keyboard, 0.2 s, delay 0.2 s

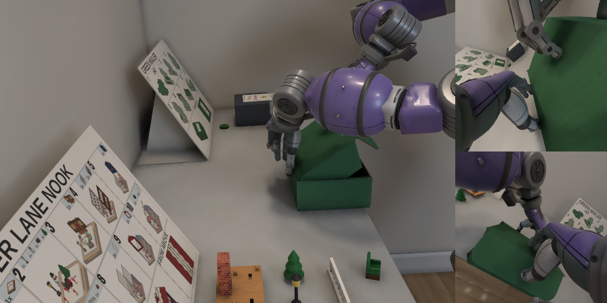R 231 346 907, -1 100 -1, -100 -1 2, 52, tips 14 13 124, 24 80 125, 7 80 125, -10 40 64. L 100 431 901, -7 100 2, 9 2 -100, 61, tips 15 -9 124, 24 -85 126, 6 -85 125, -10 -41 66. Base. Camera 1273, -3 40 92, 100 7 0

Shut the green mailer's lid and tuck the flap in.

R> a7 f6 j3 thumb 0 -2 0 index 0 2 0 middle 0 3 0 ring 0 0 1 L> a1
